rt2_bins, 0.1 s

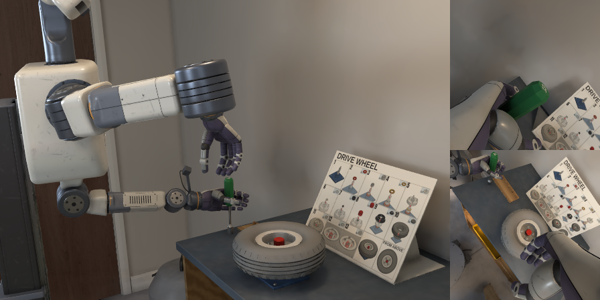R 385 -127 1192, -29 -18 -94, 80 49 -34, 39, tips 15 19 124, 21 73 125, 4 74 125, -13 74 122, -28 76 109. L 561 257 966, 81 -58 -11, -57 -81 12, 57, tips 15 -9 124, 21 -80 126, 4 -81 125, -12 -81 122, -27 -83 109. Base. Camera 85 -1429 1562, 24 94 -24, 96 -26 -6

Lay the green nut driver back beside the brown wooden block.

0 128 128 128 128 128 128 151 128 128 128 128 128 128 128 128 128 128 128 128 128 128 128 123 132 130 128 125 128 136 128 127 128 128 128 128 128 129 128 128 128 128 128 128 128 128 128 128
